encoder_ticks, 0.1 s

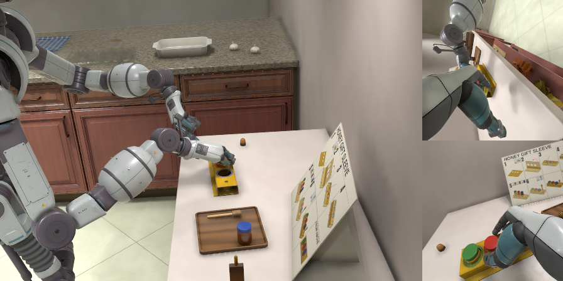R joints 19 18 -19 112 -1 -62 84, 703 -126 919, 47 53 -71, 75 -66 0, 35, tips 21 20 153, 22 97 155, 9 54 92. L joints 42 43 -45 108 69 -52 -80, 661 97 940, 66 -12 -74, 27 96 8, 74, tips 21 6 153, 22 -122 154, 9 -54 93. Torso joints 556. Camera 331 -1685 1815, 19 87 -45, 97 -25 -7
2259,2251,1834,3318,2035,1345,3002,35,21,20,153,22,97,155,9,54,92,2531,2542,1538,3282,2830,1455,1137,74,21,6,153,22,-122,154,9,-54,93,556

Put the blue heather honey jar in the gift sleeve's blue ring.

2260,2263,1854,3360,2052,1303,2997,38,21,17,153,22,99,155,9,54,92,2531,2542,1538,3282,2830,1455,1137,74,21,6,153,22,-122,154,9,-54,93,556
